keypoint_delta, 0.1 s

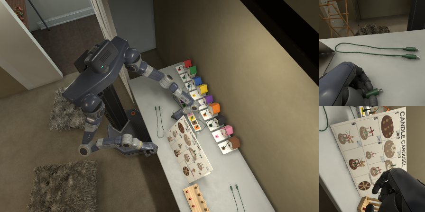R -91 1415 324, 30 77 -57, 88 1 48, 12, tips 18 28 106, 17 66 108, 6 44 74, -10 40 66, -21 39 59. L 80 1611 719, -31 88 35, 75 0 67, 2, tips 18 -33 107, 18 -58 108, 6 -43 75, -10 -41 66, -22 -39 60. Base. Camera 1607, -3 89 45, 100 3 0

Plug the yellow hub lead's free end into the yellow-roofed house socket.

R500500500496500498504500502t500499500i500500500r500500500l499500499 L500501500497500498503500504t500495497i501505497m500500497r500500497l501500497 B500500500
